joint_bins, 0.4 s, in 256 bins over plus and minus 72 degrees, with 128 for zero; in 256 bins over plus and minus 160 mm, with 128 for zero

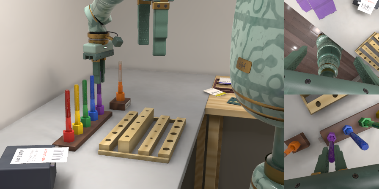R joints 76 0 110 79 81 80 -69, 383 -526 935, 0 0 -100, 62 78 0, 13. L joints 83 23 -82 115 125 -120 133, 350 50 1139, 0 0 -100, 0 -100 0, 110. Torso joints 475. Base. Camera 506 709 1238, -20 -94 -28, -98 21 2

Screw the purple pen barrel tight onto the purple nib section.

125 127 124 127 129 132 212 20 128 128 128 128 128 128 128 255 127 128 128 128
